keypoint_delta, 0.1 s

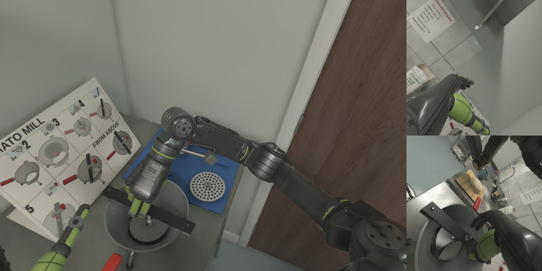R -103 565 348, -23 97 8, -39 -1 -92, 43, tips 15 18 124, 24 76 125, 6 76 125, -10 40 66, -21 39 60. L -197 314 170, -13 -12 98, 98 10 15, 96, tips 15 12 123, 21 -106 124, 4 -106 125, -13 -107 122, -28 -104 102. Camera 727, 5 68 73, 100 -7 0

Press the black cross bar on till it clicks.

R505501497498504493495497485t500500500i500500500m500500500r500500499l500500500 L500500500
